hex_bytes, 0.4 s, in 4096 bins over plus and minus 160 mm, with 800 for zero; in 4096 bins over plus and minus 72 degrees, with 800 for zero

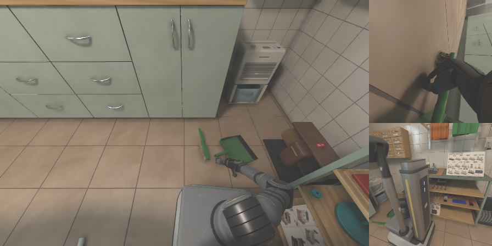R 273 991 439, 20 82 54, -97 10 20, 1, tips 13 29 104, 13 50 105, 5 37 62. Base. Camera 1005, 0 77 63, 100 0 0

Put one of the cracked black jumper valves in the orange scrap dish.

8037F47BC800800800FFF7FF82F7F38077B87F5800800800800800800
